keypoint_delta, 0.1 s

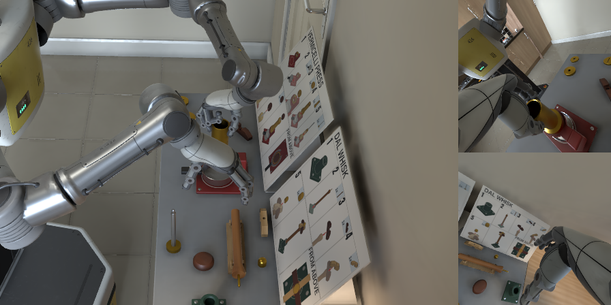R 25 1054 1035, 0 100 0, 99 0 -17, 104, tips 9 -10 133, 25 112 135, 7 113 135, -11 113 131. L 36 1213 1405, -1 100 -2, 91 0 -42, 38, tips 14 -22 134, 27 -76 136, 7 -76 135, -11 -47 60. Camera 1397, 3 68 73, 100 -5 0

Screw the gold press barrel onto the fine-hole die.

R500500500500500499500500499 L500499497482500502519500507t500474494i497513497m500512496r500501500
